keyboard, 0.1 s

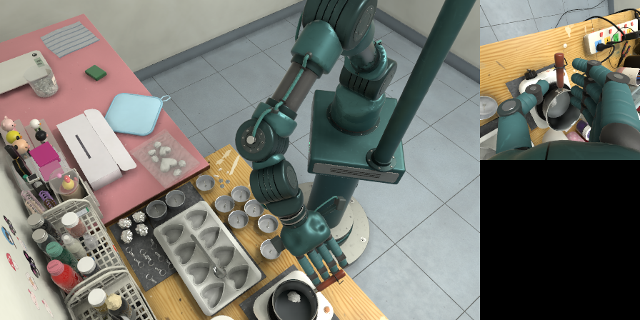R 184 813 318, 48 81 -34, 27 -50 -82, 33, tips 0 -27 144, 35 25 147, 12 25 147, -12 25 147, -35 25 147. Camera 960, 0 80 60, 100 0 0

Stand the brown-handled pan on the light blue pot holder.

> d2 f6 s2 little 0 -1 0
